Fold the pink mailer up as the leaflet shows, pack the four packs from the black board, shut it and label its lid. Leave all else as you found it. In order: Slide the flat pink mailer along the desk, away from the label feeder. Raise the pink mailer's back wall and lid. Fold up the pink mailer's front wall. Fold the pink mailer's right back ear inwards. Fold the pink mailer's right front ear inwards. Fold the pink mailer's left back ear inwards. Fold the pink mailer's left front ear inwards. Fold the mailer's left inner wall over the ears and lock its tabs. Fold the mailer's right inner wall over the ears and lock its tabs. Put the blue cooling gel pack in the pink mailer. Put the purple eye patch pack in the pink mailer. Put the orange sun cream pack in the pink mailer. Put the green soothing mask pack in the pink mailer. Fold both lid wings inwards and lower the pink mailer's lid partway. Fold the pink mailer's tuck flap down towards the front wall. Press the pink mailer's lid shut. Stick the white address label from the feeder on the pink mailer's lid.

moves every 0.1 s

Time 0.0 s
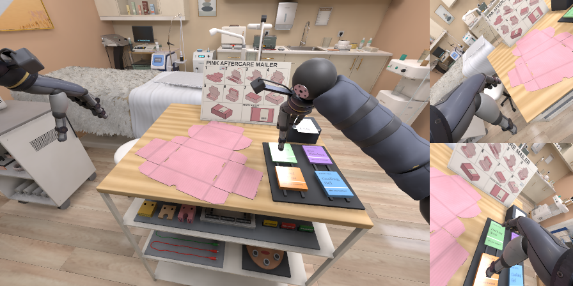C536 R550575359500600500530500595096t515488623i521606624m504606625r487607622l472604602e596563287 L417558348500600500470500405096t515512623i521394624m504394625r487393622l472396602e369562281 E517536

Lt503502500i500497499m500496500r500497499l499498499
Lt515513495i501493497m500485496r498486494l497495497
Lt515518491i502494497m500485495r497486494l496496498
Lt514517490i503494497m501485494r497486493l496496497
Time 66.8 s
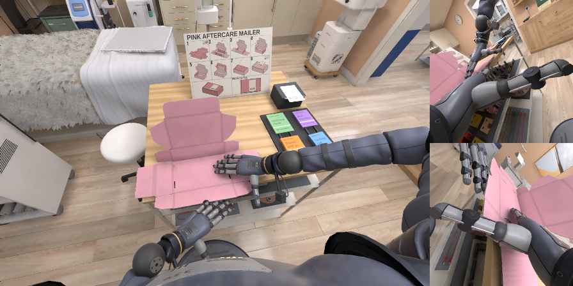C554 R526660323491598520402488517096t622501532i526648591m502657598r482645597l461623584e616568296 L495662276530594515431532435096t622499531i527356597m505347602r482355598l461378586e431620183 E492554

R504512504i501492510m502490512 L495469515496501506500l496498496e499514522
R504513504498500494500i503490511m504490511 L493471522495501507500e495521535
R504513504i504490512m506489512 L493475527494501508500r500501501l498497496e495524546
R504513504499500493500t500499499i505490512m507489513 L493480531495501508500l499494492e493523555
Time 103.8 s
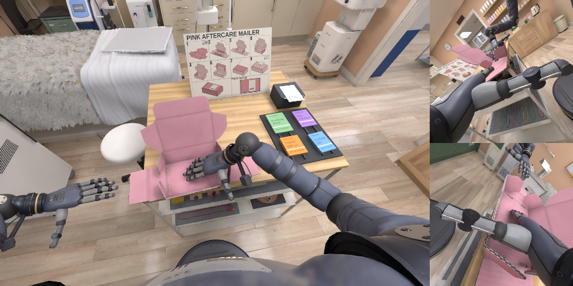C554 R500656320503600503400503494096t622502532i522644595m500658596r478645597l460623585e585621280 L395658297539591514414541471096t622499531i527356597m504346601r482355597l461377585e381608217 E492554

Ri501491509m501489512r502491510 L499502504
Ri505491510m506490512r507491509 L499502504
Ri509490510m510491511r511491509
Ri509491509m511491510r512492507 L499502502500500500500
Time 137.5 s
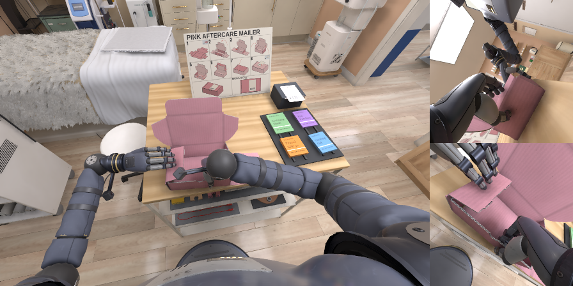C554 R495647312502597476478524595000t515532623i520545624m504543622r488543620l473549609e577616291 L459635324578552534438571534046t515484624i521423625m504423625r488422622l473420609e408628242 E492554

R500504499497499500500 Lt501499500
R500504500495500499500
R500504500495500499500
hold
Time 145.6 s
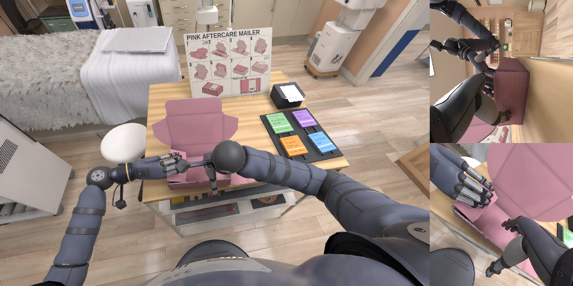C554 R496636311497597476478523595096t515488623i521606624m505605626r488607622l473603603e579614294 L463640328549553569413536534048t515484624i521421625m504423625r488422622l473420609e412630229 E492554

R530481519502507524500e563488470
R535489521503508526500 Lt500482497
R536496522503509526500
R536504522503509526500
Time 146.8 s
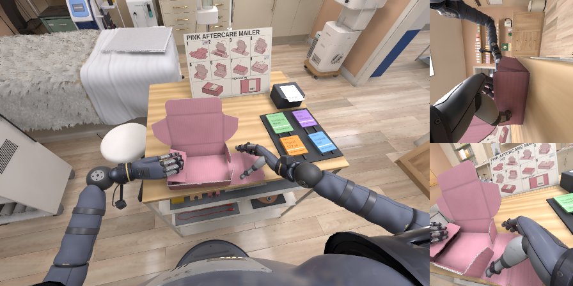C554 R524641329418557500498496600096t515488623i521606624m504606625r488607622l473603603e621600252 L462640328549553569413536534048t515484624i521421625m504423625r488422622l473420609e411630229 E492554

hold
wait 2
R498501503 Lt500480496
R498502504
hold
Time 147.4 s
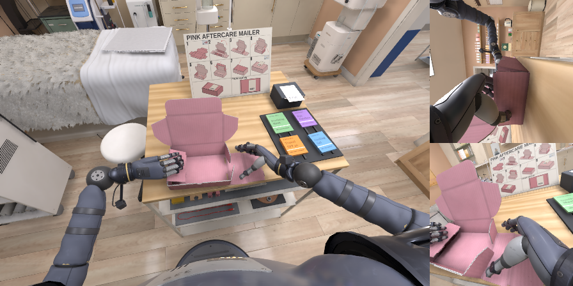C554 R524642329418558500498496600096t515488623i521606624m504606625r488607622l473603603e621600252 L462640328549553569413536534047t515484624i521421625m504423625r488422622l473420609e411630229 E492554

R499501503
hold
hold
Rt500491496i501511495m500513497r498514494l497505497
Rt501483493i502508497m500515496r497514494l496504498
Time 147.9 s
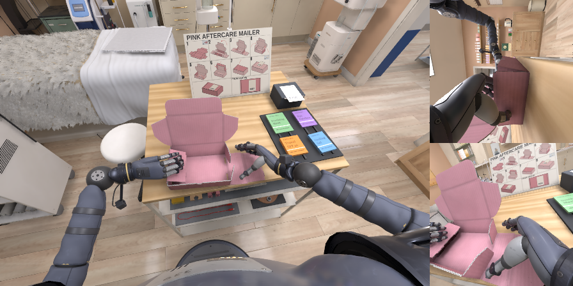C554 R524642330418558500498496600096t515483621i522612622m504614624r487615619l471605602e621600252 L462640328549553569413536534047t515484624i521421625m504423625r488422622l473420609e411630229 E492554

Rt501483492i502507497m500515495r497514494l495504498
Rt501490495i502506497m500514494r498513492l496504497
Ri501506497m500514494r498513492l498504497
Ri501506497m500511495r499513491l498504497
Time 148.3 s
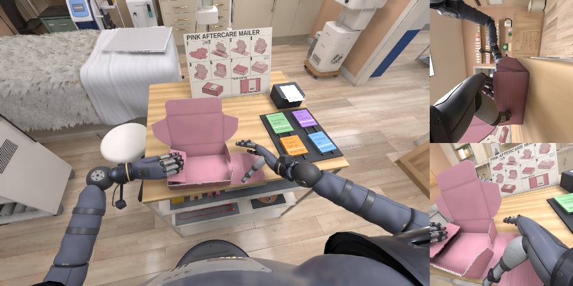C554 R524641330418558500498496600096t517472616i524620618m504633616r483632609l467608600e621600252 L462640328549553569413536534047t515484624i521421625m504423625r488422622l473420609e411630229 E492554

Ri501506497m500508496r499512490
Ri501505496m500507496r499510491l499504497
Ri500505496m500506497r499507493l499504497
Ri500506496m500505497l499504497
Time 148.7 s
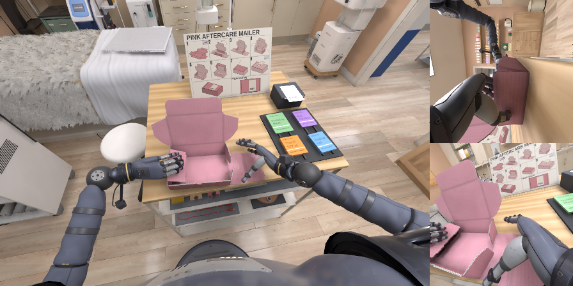C554 R524642330418558500498496600096t517472616i524623615m504642612r482644598l466612597e621600252 L462640328549553569413536534047t515484624i521421625m504423625r488422622l473420609e411630229 E492554

Ri500506496m500504497l499504497
Ri501505496m500504497l499504496 Lt501480497
R498502502i501505496l499504496
R492505499i501505496
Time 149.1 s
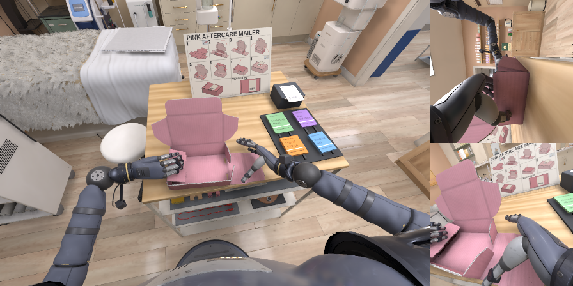C554 R523642330418558500498496600096t517472616i525629611m504647608r482645597l465615595e621601252 L462640328549553569413536534047t515484624i521421625m504423625r488422622l473420609e411630229 E492554

R486508495l499504496
R483509493i500505495
R484509494i500505495l498504496
R490506498i500505495
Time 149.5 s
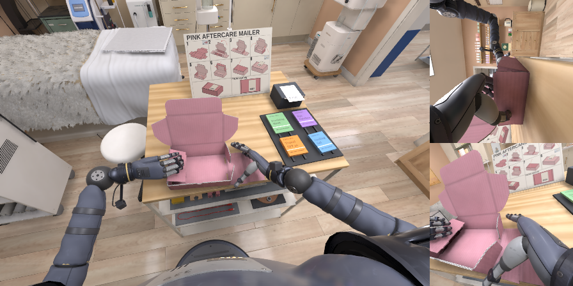C554 R517645326418558500498496600096t517472616i525633608m504647608r482645597l464617592e615608249 L462640328549553569413536534047t515484625i521421625m504423625r488422622l473420609e411630229 E492554

R496503501l498504496
Ri501505495l499503496
Ri501505495l499503496
Rl499503497
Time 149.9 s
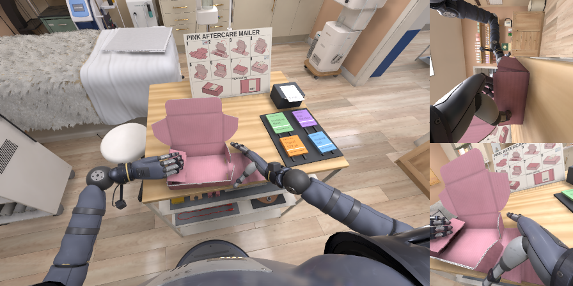C554 R516645326418558500498496600096t517472616i526637605m504647608r482645597l463619590e614609248 L462640328549553569413536534047t515484625i521421625m504423625r488422622l473420609e411630229 E492554

Rt500497498i499502498m500499501l499503497 Lt500481497
Rt499495496i498499501m500495502r501498502l500503497
Rt500494494i496494503m500490501r503495504l502503497
Rt499495493i496492503m500487499r504489506l504503497
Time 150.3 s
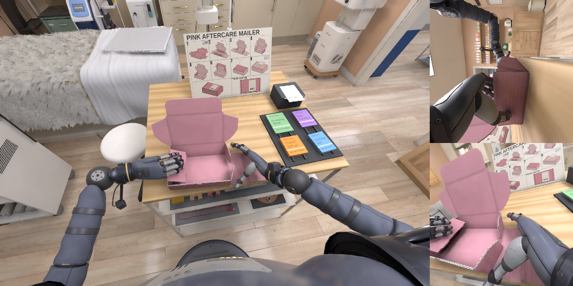C554 R516645326418558500498496600096t517466611i523633607m504638610r484641601l464623586e614609248 L462640328549553569413536534047t515484625i521421625m504423625r488422622l473420609e411630229 E492554

Rt499497494m500493497r504489504l505503497
Rm500497498l504502497
Rm500498499r501497500l503501499
hold
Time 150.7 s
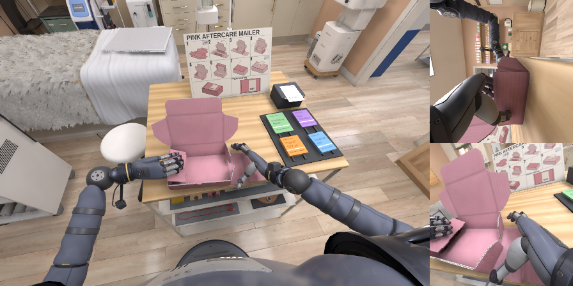C554 R516645326418558500498496600096t515464606i521630607m504631608r487631604l469624584e615609248 L462640328549553569413536534047t515484625i521421625m504423625r488422622l473420609e411630229 E492554

Ri503496505m500496506
Ri505507496m501496506
Ri504509494m501497505
Ri503510491m500502501
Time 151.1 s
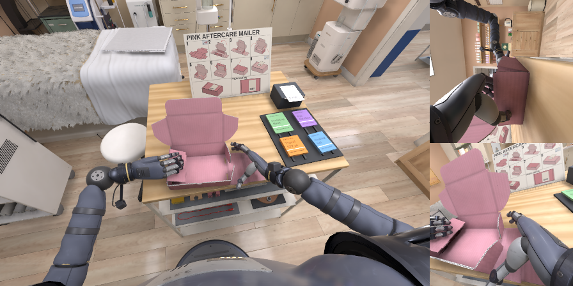C554 R516645326418558500498496600096t515464606i526637603m505628614r487631604l469625583e615609248 L462640328549553569413536534047t515484625i521421625m504423625r488422622l473420609e411630229 E492554

Ri501507494 Lt501481497
Ri501505495m500504499
Ri500503497m500504499
Rm500504499
Rm500504499
Rm500504499
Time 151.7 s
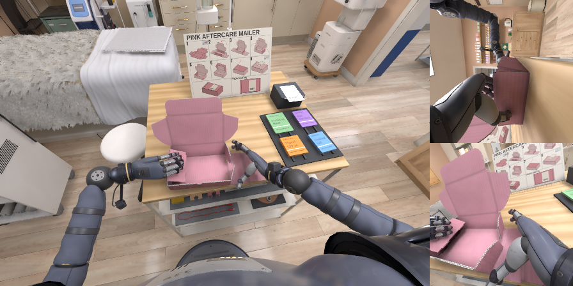C554 R516645326418558500498496600096t515464606i527643597m504637612r487631604l469625583e615609248 L462640328549553569413536534047t515484625i521421625m504423625r488422622l473420609e411630229 E492554

Rm500504499
Rm500504499
Rm500504498
R498501502m500504498
R493500504500502500500m500504498 L498510503
R487500507500504500500m500504498
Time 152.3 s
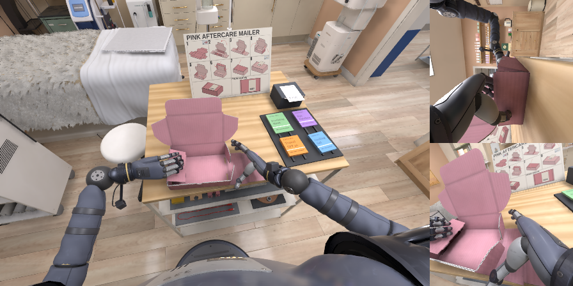C554 R515645327418558501499496600096t515464606i526643597m504644609r487631604l469625583e613610248 L462640328549553569413536534047t515484625i521421625m504423625r488422622l473420609e411630229 E492554

R485500506m500504497 L498509503
R487500505499502500500m500504497 L498508503
R490500505m500504497 L498507503
R492501505m500503498 L498506503t500481497
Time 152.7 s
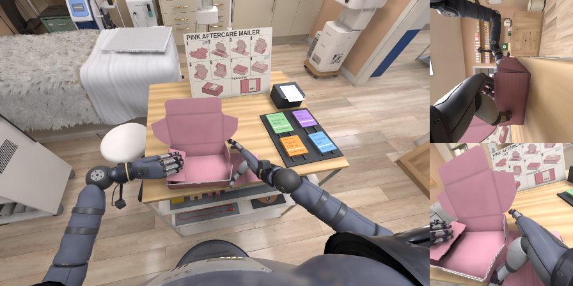C554 R510645328418557503502497600096t514463605i526643597m504649605r487631604l469625583e607616246 L462640328548553570413536534048t515485625i521422625m504423625r488422622l473420609e411630229 E492554

R492501505m500503498
R492501505m500503497 L499506501
Lt500478496
L500506500t500476496i500526492
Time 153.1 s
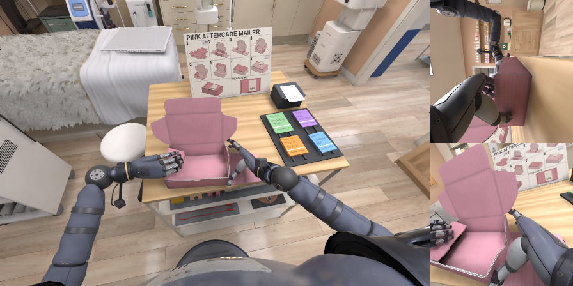C554 R509645329418558503501497600096t513463605i526643597m504653602r487631604l469625583e606617248 L462639328548553570413535533049t515488625i522426625m504423625r488422622l473420609e411630229 E492554

Li500525493
Lt500475496i500524493
Ri499495506 Lt500474495
Ri498496505 Lt500473495i500523493
Ri498496505 Li500523494
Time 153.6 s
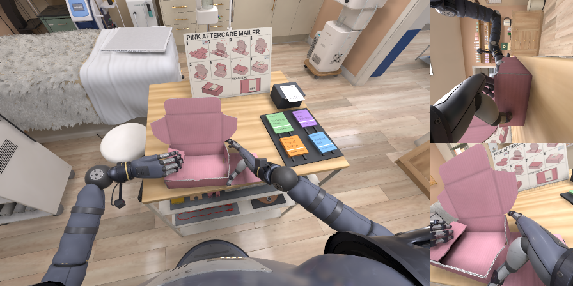C554 R509645329418558503501497600096t513463605i526640601m504653602r487631604l469625583e606617248 L462639328548553570412535533049t515488625i522426625m504423625r488422622l473420609e411630229 E492554

Ri498496505 Lt500472495i500522495
Ri499495505
Ri499494506 Li499521495
Ri499493506 Lt499471494
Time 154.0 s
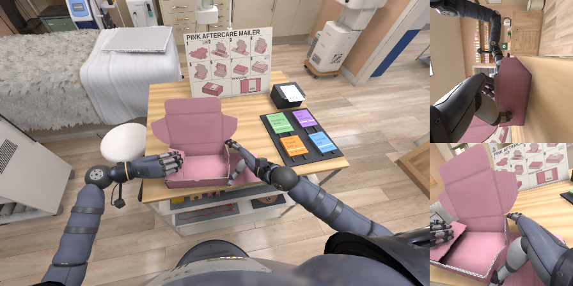C554 R509645329418558503501497600096t513463605i524634607m504653602r487631604l469625583e606617248 L462639328548553570413535533048t515487625i522426625m504423625r488422622l473420609e411630229 E492554

Ri499493506 Li500520495
Ri499492506 Lt500471494
Ri500491506
Ri500490507 Lt501471494i501519496
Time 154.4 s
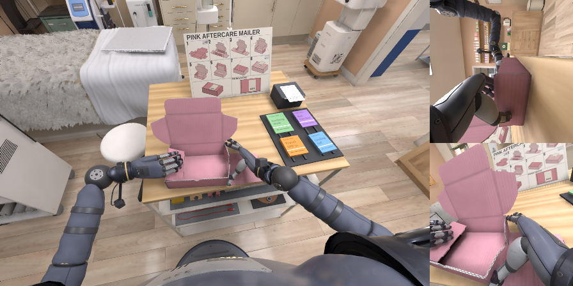C554 R509645330418558503502497600096t513463605i522627613m504653602r487631604l469625583e606617248 L462640328548553570412535533048t514487625i521425625m504423625r488422622l473420609e411630228 E492554

Ri501492505
Lt501470493
Ri501494504 Li501518496
L501503500
hold
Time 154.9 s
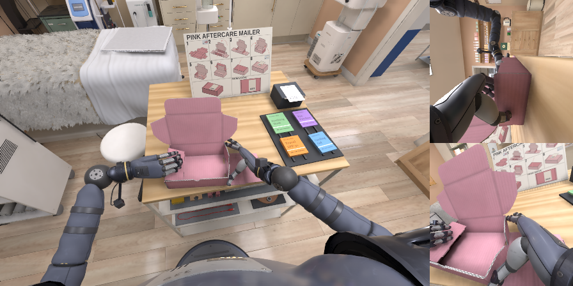C554 R509645330418558503502497600096t513463605i522627613m504653602r487631604l469625583e605617248 L461640328548554570412535533047t515485625i522424625m504423625r488422622l473420609e411630228 E492554

L502502499i500518496
hold
L502503499
R500500500 L500500500500500500500i500517497
Lt500472494
